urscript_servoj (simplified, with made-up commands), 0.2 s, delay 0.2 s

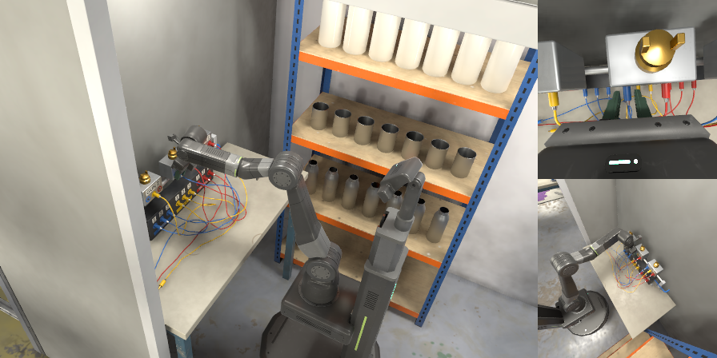R joints -10 31 53 -4 74 11, 688 33 1023, 37 0 -93, 0 -100 0, 24. Torso joints 265. Base. Camera -249 1150 2256, 33 -68 -66, -88 -47 4
servoj([-0.1806, 0.5379, 0.9331, -0.0703, 1.2930, 0.1858])
rq_move(199)
set_torso([0.265])
set_base([0.000, 0.000, 0.0000])

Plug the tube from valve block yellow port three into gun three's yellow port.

servoj([-0.1921, 0.4904, 0.9323, -0.0637, 1.3424, 0.1675])
